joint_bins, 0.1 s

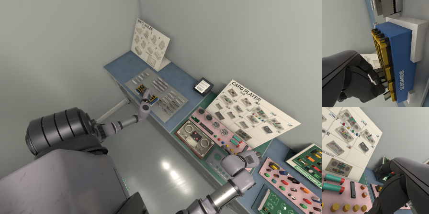R joints 12 -4 90 150 47 -156, 619 -190 138, 34 -19 -92, 88 -27 38, 96, tips 15 -12 123, 26 105 124, 5 106 125, -16 106 122, -40 102 103. L joints -17 19 80 -70 -51 36, 350 551 90, -11 92 -37, -99 -13 -3, 0, tips 22 -37 125, 21 -52 124, 5 -36 73, -11 -33 67, -26 -32 63. Torso joints 578. Base. Camera 193 51 869, 23 36 -90, 84 -55 0

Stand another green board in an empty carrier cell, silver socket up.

128 128 128 128 128 128 255 128 128 128 128 128 128 128 128 128 128 128 128 128 128 128 128 128 127 128 128 129 0 128 128 128 128 128 128 128 128 128 128 128 128 128 128 128 128 128 128 128
